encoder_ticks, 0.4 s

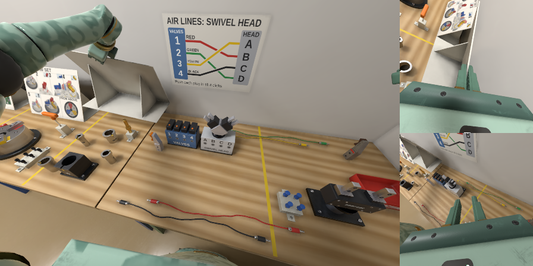R joints 89 82 -43 114 -97 92 -29, 430 -330 1334, 58 49 -65, 65 -76 0, 26. L joints 113 37 -107 54 -156 95 85, 675 506 1256, 42 70 -59, 87 -11 49, 3. Torso joints 394. Base. Camera 129 11 1433, 70 10 -71, 14 -99 0
3057,2983,1553,3347,945,3096,1714,26,3335,2472,829,2661,273,3132,3020,3,394,0,0,2048

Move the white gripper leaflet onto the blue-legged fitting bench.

3058,2982,1554,3344,945,3098,1711,26,3264,2430,726,2593,364,2999,3156,0,393,0,0,2048
